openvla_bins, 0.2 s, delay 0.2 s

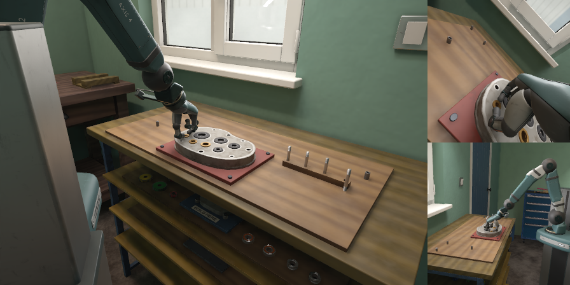R -84 -16 848, -1 91 41, 59 -33 74, 8, tips 17 31 107, 18 62 108, 6 45 63. Base. Camera 385, 1 -91 -41

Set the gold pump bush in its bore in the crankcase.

128 128 128 128 128 128 36 128 128 128 128 129 128 128 128 130 128 128 128
